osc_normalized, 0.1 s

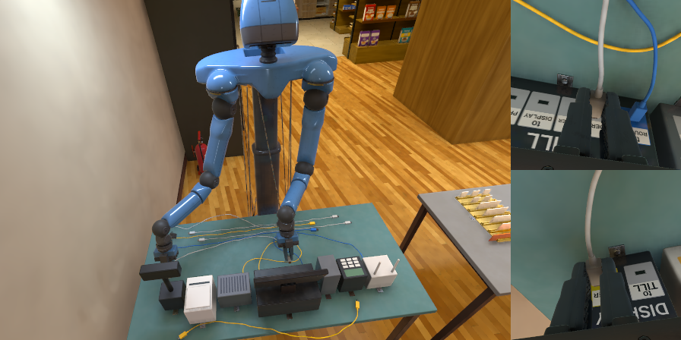R 536 -548 83, 38 -2 -93, 4 100 0, 14. L 541 5 82, 37 1 -93, -2 100 0, 14. Base. Camera 1206 -175 1195, -76 6 -64, 11 99 -5

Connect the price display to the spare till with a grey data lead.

[0.003, -0.009, 0.000, -0.001, -0.002, 0.012, 0.99, 0.007, -0.018, 0.001, -0.005, 0.001, -0.012, 0.99, 0.000, 0.000, 0.000]
